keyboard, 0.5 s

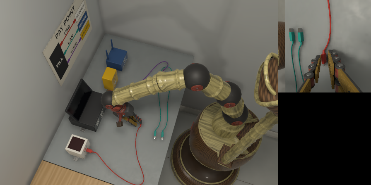R -22 1364 545, 44 90 -4, -89 45 6, 17. Camera 1408, -1 88 47, 100 1 0

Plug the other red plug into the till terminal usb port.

> d6 f16
